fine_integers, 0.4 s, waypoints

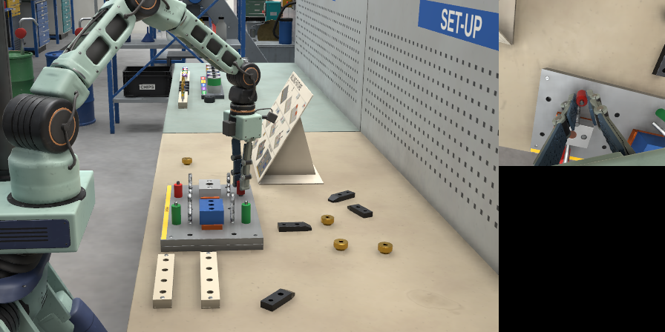R 446 391 73, -1 0 -100, 48 -87 -1, 21. Base. Camera 312 -1302 630, 9 95 -29, 100 -9 1
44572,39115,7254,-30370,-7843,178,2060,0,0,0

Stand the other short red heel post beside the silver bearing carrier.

44611,39084,6498,-30390,-7844,125,1004,-4,14,-1
